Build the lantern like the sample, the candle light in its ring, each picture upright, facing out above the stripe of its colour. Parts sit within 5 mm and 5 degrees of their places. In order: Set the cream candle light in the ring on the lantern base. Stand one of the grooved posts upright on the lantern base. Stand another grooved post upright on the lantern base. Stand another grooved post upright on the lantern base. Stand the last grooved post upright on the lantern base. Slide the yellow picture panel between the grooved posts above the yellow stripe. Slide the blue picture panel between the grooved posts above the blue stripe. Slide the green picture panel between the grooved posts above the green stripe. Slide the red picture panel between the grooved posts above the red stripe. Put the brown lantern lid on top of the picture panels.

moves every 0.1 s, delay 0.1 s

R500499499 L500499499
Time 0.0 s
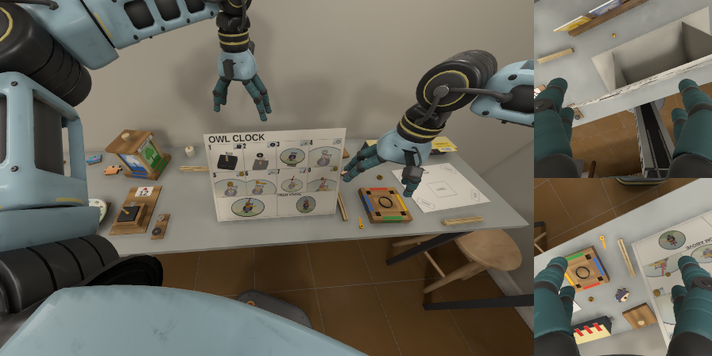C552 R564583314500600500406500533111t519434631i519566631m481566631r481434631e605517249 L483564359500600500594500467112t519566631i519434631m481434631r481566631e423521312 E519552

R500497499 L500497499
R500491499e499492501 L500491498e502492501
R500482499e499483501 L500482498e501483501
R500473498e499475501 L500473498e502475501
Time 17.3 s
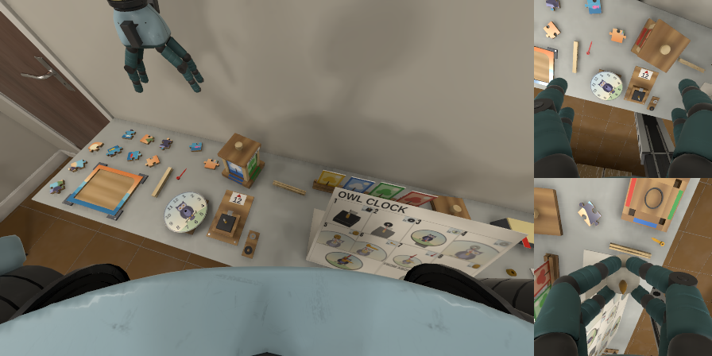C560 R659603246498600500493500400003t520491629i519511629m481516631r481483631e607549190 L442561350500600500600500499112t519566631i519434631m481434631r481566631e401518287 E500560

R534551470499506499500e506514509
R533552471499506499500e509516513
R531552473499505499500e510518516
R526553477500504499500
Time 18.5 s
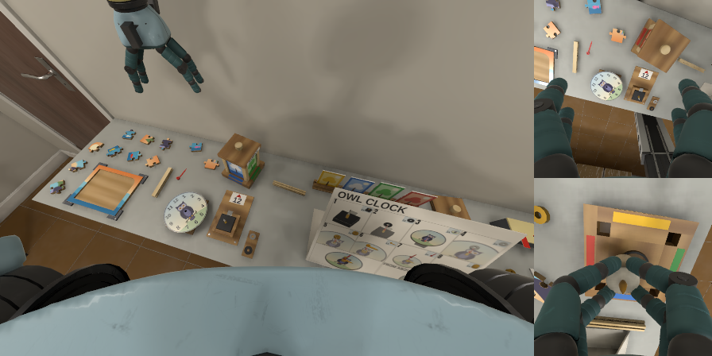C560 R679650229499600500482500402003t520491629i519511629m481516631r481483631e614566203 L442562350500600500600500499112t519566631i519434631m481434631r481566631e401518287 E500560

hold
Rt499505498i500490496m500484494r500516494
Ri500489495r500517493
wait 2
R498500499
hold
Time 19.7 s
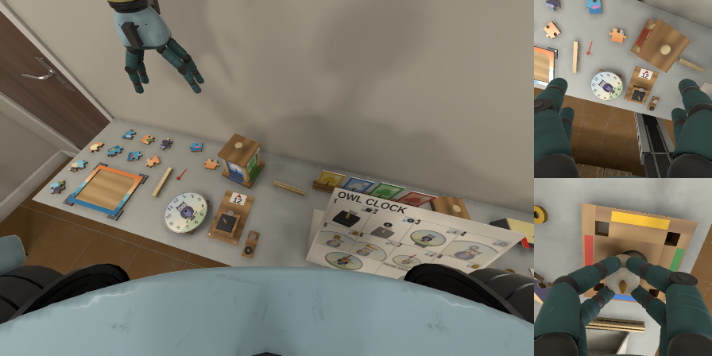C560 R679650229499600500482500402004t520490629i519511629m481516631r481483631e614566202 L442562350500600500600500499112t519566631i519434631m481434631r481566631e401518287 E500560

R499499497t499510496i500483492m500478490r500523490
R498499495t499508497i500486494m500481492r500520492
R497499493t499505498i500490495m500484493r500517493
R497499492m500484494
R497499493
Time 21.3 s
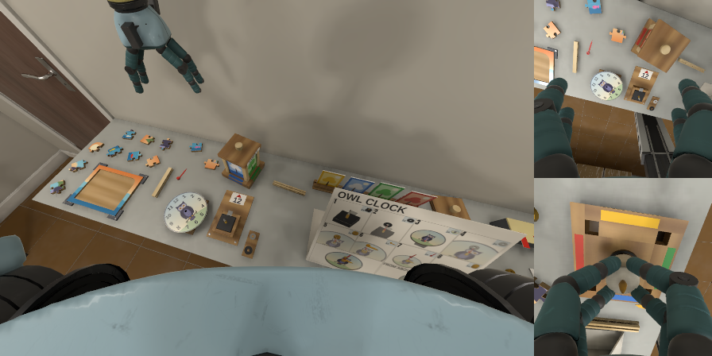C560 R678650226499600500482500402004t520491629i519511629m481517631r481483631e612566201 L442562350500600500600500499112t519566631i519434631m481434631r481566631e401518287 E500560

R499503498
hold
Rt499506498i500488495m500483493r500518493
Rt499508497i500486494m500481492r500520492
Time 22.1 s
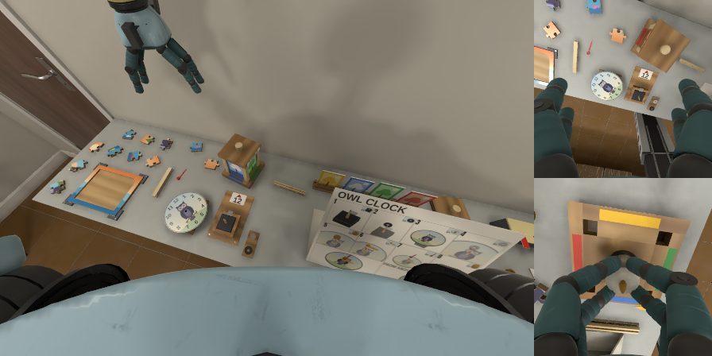C560 R678651226499600500482500402003t520491629i519511629m481516631r481483631e613566201 L443562350500600500600500499112t519566631i519434631m481434631r481566631e401518287 E500560

R499499499t499479503i500517503m500511501r500489501 L494508496t500488500i500512500m500512500r500488500
R499497499t499470503i500532502m500527500r500474500 L487518492500501500500t500489500i500511500m500511500r500489500
R499494499t499471502i500535501m500530500r500471500 L481527489500502500500t500489500i500511500m500511500r500489500
R499488499t499481499i500523499m500521499r500479499 L474537485500503500500t500489500i500511500m500511500r500489500
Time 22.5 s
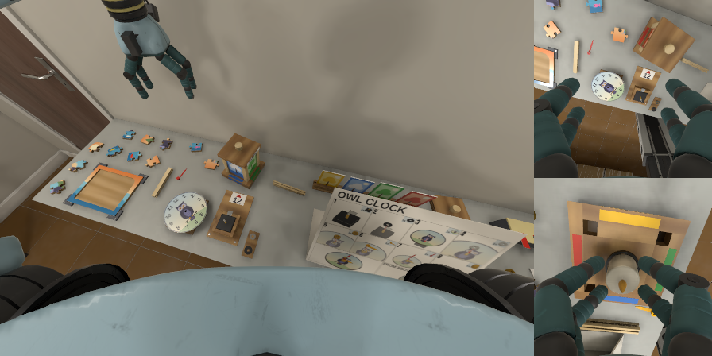C560 R678651226499600500482500402046t519468632i519530632m481531632r481468632e612566201 L440566349500600500600500499087t519551631i519448631m481448631r481552631e399520286 E500560

R499483499i500510499m500509499r500491499 L469544483500504500500t500489500i500511500m500511500r500489500
R499476499 L467549482500504500500t500489500i500511500m500511500r500489500
R499472499500499500500t500499500e497491492 L466550481500504500500t500489500i500511500m500511500r500489500
R499471499500498500500 L467550481500504500500t500495500i500510500m500510500r500490500
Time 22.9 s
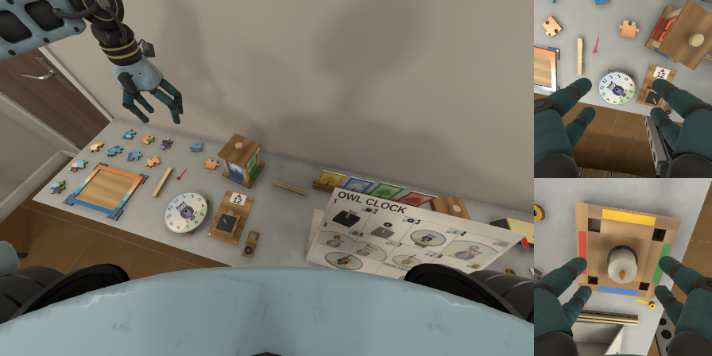C560 R678645226499600500482500402074t518455631i519545631m481545631r481455631e612563199 L430581344500600500600500494060t519537631i519461632m481461632r481539631e389527280 E500560

R499474499500498500500 L466550481500504500500t500496500i500505500m500505500r500495500
R499480499499498500500 L467550481500504500500i500502499m500502499r500498499e481520477
R500487500500498500500 L466551481500504500500t500493499i500507499m500507499r500493499e483519477
L467550481500504500500t500499500i500501500m500501500r500499500
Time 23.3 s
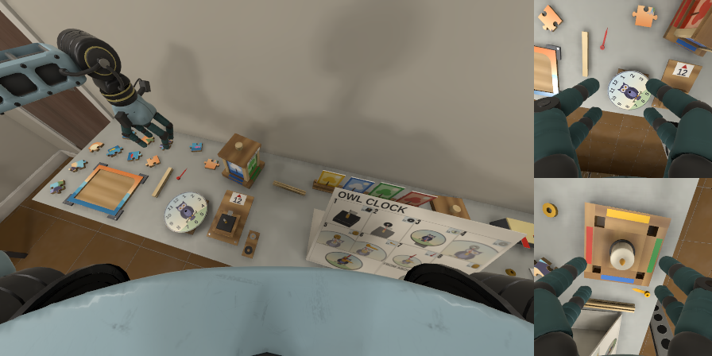C560 R678636226499600500484500401074t518455631i519545631m481545631r481455631e611560196 L418599338500600500599500489047t519531631i519468631m481468631r481532631e381535273 E500560

R500497499 L467550481500504500500t500501500
R499499499 L467550481500503500500
L467551481500503500500i500499500m500499500r500501500
L467550482500504500500
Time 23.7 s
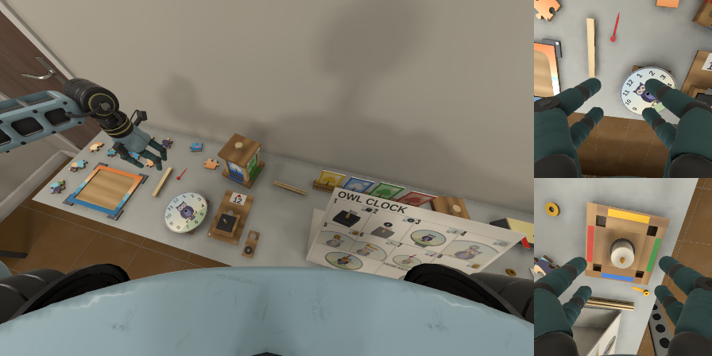C560 R678635226499600500485500401074t518455631i519545631m481545631r481455631e611559196 L407617331500600500599500485045t519530631i519469631m481469631r481531631e376542265 E500560

L467550482500504500500e493518484
Re500502500 L466550482501504500500e495518485
L467549482501504500500
L470544483
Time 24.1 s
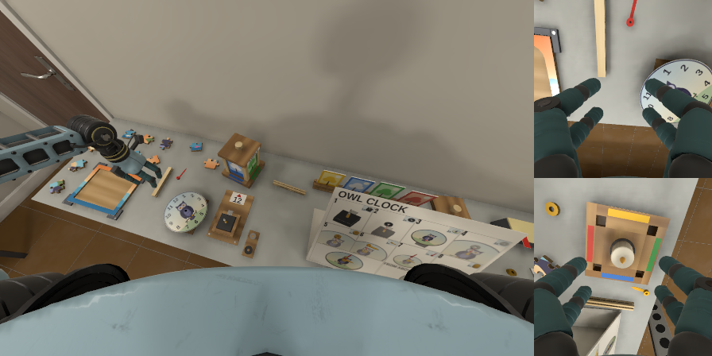C560 R678635226499600500485500401074t518455631i519545631m481545631r481455631e611559196 L395634325500600500598500480046t519531631i519469631m481469631r481531631e374548260 E500560

L475538486500503501500
L482527490
L488517494
L494508496501501500500
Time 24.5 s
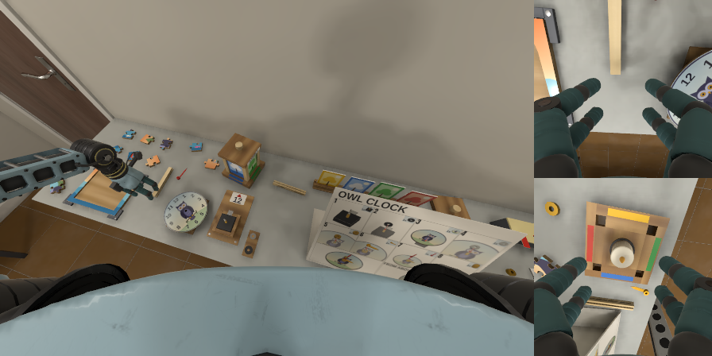C560 R678635226499600500485500401074t518455631i519545631m481545631r481455631e611560196 L387647321500600499597500477046t519531631i519469631m481469631r481531631e374551258 E500560

L497503498
hold
hold
hold
L499505501t500489500i500511500m500511500r500489500
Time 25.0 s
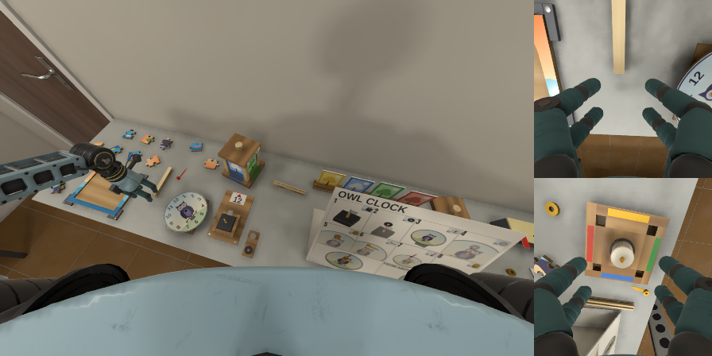C560 R678635226499600500485500401074t518455631i519545631m481545631r481455631e611560196 L386648320500600500597500476046t519531631i519469631m481469631r481531631e374552258 E500560

L498511503t500496499i500507499m500507499r500493499
L497519504t500496500i500504500m500504500r500496500
L497525505t500498500i500503500m500503500r500497500
L497528503t500493499i500509498m500509498r500491498
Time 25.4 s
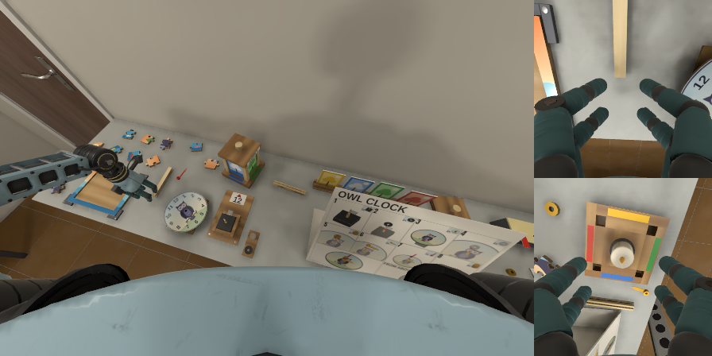C560 R678635226499600500485500401074t518455631i519545631m481545631r481455631e611560196 L385652321500600500597500476033t519525631i519476631m481476631r481524631e374552260 E500560

L498527502t500496500i500504500m500504500r500496500
L499520500t500495499i500507498m500507498r500493498
L500513500t500501501i500499501m500499501r500501501
L500507499t500501501
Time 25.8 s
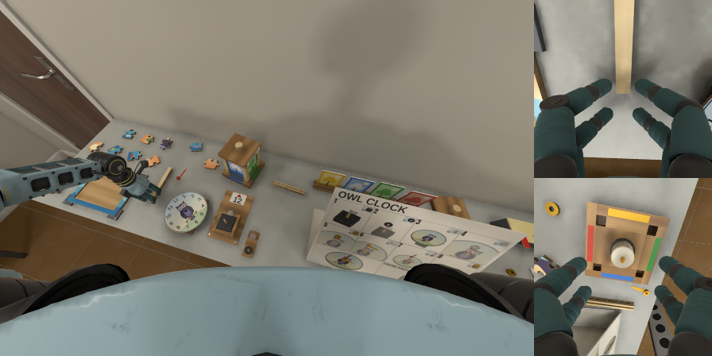C560 R678635226499600500485500401074t518455631i519545631m481545631r481455631e611560196 L385661322500600500597500476022t519519631i519481630m481481630r481519630e377555266 E500560

L500503499
hold
hold
hold
hold
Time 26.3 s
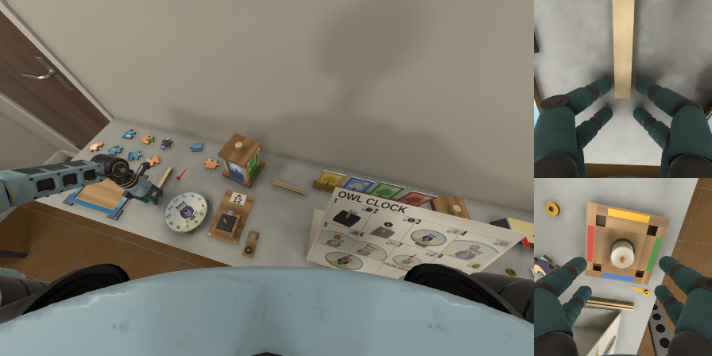C560 R678635226499600500485500401074t518455631i519545631m481545631r481455631e611560196 L385663322500600500597500476024t519520632i519480631m481480631r481520631e377556267 E500560

Lt500494500i500505500m500505500r500495500
hold
Lt500494500i500505500m500505500r500495500
Lt500495500i500505500m500505500r500495500
Lt500497499i500504499m500503499r500497499
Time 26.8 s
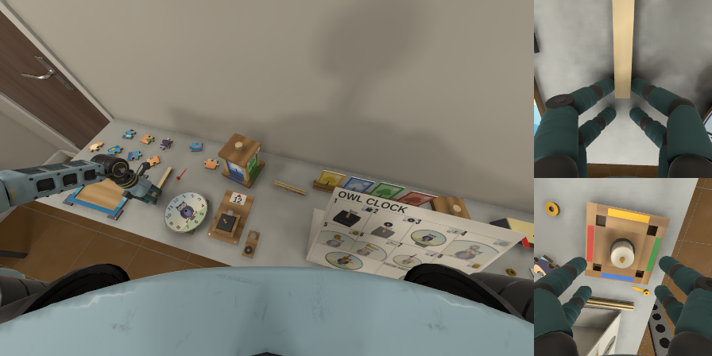C560 R678635226499600500485500401074t518455631i519545631m481545631r481455631e611560196 L385663322500600500597500476014t519514632i519484631m481485631r481515631e377556266 E500560

Lt500492496i500512495m500511495r500489495
Lt500487494i500520491m500517492r500483492
Li500519491r500486493
Lt500487495i500521491m500511495r500489495
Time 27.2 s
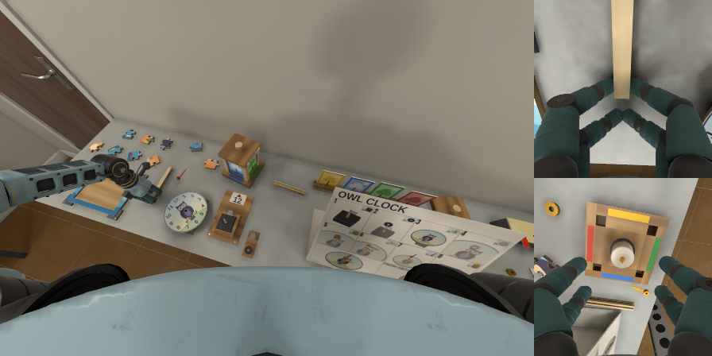C560 R678635226499600500485500401074t518455631i519545631m481545631r481455631e611560196 L385663322500600500597500476011t519512631i519486631m481494628r481506628e377556266 E500560

hold
Li500520491
Lt500488495m500510495r500490495
Li500519491m500509495
Lt500489495i500518492m500509496r500491496
L500497500t500492497i500514494m500504498r500496498
L500492501502500499500t500494498i500511496m500501500r500499500
L500483503504500499500t500496499i500508497m500499501r500501501
L500472505507500498500t500496499i500507498m500498501r500502501
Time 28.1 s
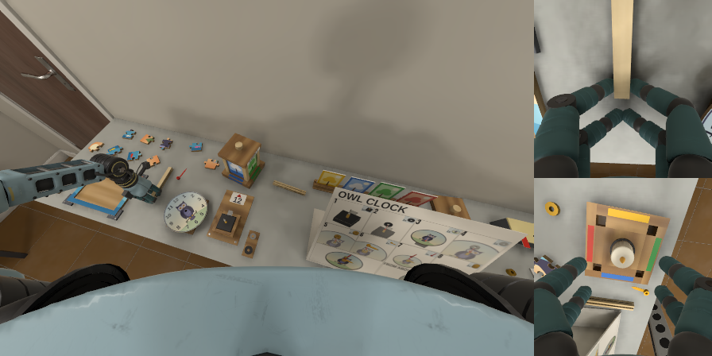C560 R678635226499600500485500401074t518455631i519545631m481545631r481455631e611560196 L385662322500600501597500476011t519513631i519486631m481494628r481506628e377556266 E500560

L502464509510500498500t500497499i500505498m500497501r500503501
L503461513512500497500m500497501r500503501
L504464517515500496500t500498499i500504498m500497501r500503501
L505467522516500496500i500504499
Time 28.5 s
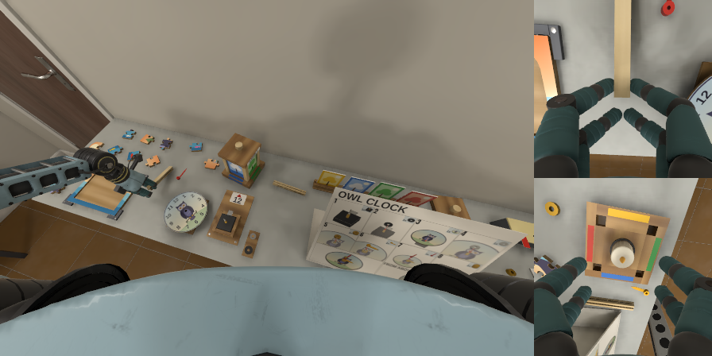C560 R678635226499600500485500401074t518455631i519545631m481545631r481455631e611560196 L386651326502599511597501476012t519513631i519485631m481491629r481509629e374553258 E500560

L506473525517500496500m500498501r500502501
L506477527517500496500i500503499
L505483524515500496500
L504488519512500497500m500499500r500501500
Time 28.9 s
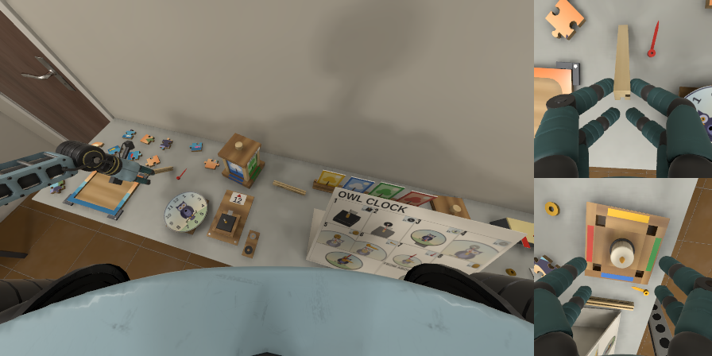C560 R678635226499600500485500401074t518455631i519545631m481545631r481455631e611560196 L388640335507595531597501476013t519514631i519485631m481489630r481511630e372551252 E500560

L503493512508500498500t500498500
Lm500499500r500501500
hold
L500500500
